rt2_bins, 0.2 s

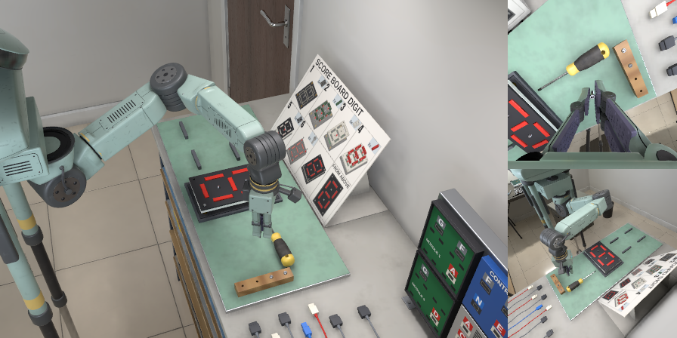R 666 -248 108, 0 0 -100, -53 -85 0, 8. Base. Camera 333 -1082 1115, 26 69 -67, 94 -34 0

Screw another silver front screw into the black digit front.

0 138 148 128 128 126 196 255 128 128 128
